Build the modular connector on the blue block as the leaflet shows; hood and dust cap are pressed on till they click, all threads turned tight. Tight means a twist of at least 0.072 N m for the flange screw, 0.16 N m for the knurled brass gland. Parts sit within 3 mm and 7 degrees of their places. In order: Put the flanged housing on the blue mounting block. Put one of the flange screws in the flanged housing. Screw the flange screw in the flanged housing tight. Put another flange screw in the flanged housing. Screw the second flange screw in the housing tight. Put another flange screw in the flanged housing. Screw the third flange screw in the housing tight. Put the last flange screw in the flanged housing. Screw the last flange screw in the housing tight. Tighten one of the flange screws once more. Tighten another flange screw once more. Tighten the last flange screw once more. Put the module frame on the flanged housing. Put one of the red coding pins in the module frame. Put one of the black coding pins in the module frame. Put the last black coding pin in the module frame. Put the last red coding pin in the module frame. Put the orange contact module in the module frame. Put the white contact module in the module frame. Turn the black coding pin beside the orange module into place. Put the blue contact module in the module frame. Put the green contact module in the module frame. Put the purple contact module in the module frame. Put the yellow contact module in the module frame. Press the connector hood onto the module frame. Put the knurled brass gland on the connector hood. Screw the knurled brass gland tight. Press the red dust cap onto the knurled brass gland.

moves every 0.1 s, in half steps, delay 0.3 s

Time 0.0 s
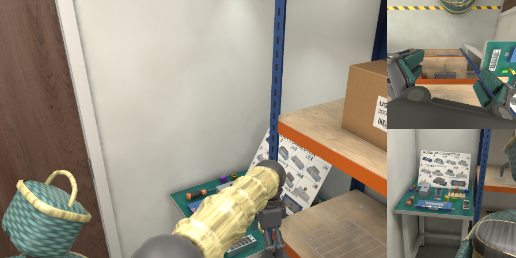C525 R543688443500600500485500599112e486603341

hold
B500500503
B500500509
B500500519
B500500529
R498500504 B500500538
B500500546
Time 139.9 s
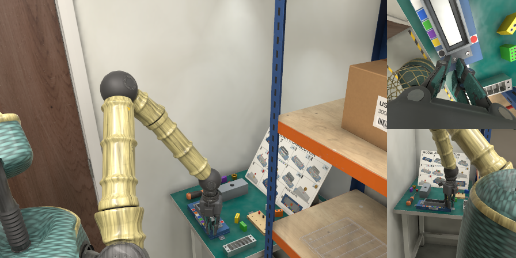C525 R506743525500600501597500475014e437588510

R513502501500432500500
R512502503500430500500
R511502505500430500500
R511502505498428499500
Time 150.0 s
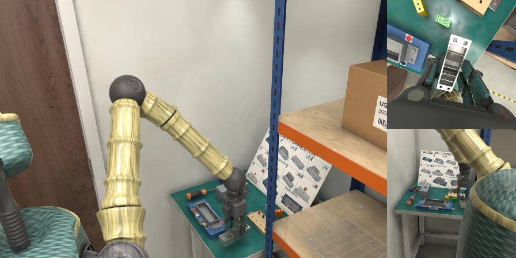C525 R526735515500600500562500422039e441592514

R466480551502438501500e489476476
R466478551500438500500
R464478550500438500500
R462478554500438500500
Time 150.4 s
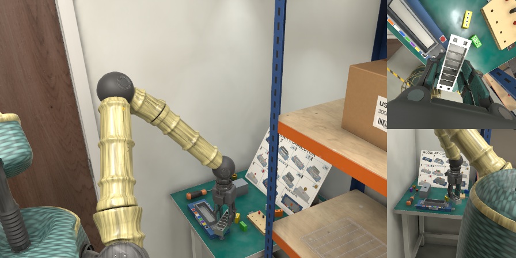C525 R517730528500600500593500463039e433587508

R463478556499440502500
R459482561499444502500
R457490560502450501500
R468512545502464501500
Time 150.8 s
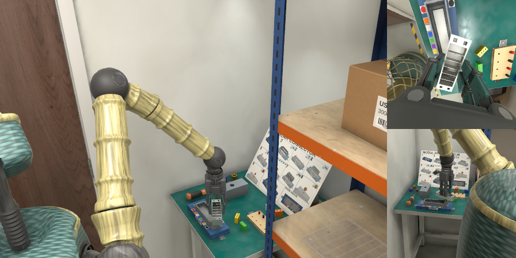C525 R509726540500600500600500510039e430583504

R483536525502480501500
R496540509500492500500
R499528502500498500500
R496514498
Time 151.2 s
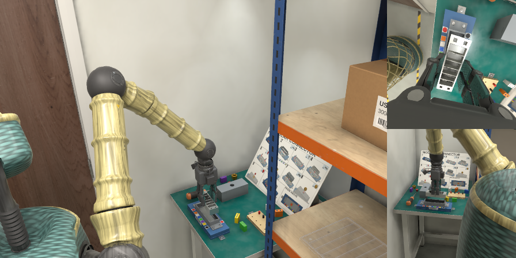C525 R502725550500600500592500540039e430582503

R497506497
hold
hold
hold
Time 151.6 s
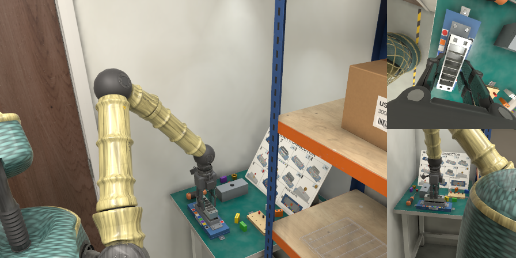C525 R501732551500600500590500543039e433585507

hold
hold
hold
R501498498
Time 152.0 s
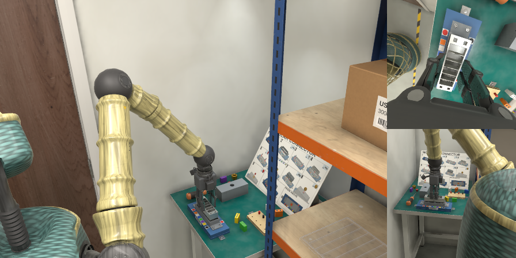C525 R501732551500600500590500543039e433585507

hold
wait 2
R500502500
R500506500
R500508500
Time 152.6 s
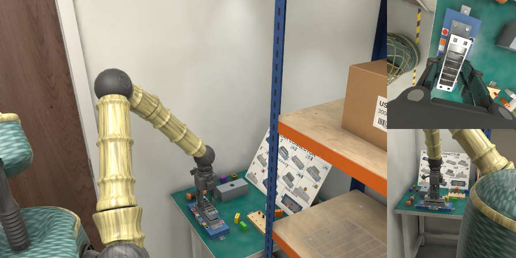C525 R501732551500600500590500543039e434585507

R500510500
R498510499
R500512500500500500500
R502514501
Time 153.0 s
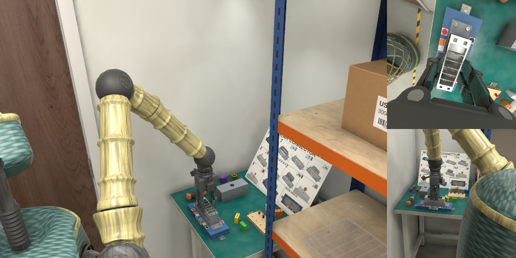C525 R501734551500600500590500543039e434585507

R500512500
R500508500
R500510500
R500508500
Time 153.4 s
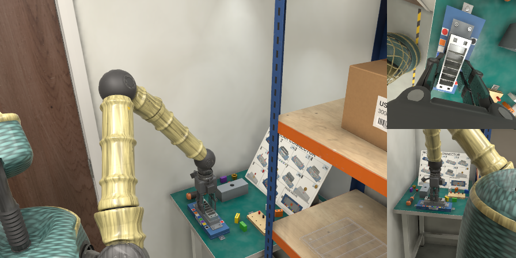C525 R501737551499600500590500544039e437586509

R500504500
R500502500
hold
hold
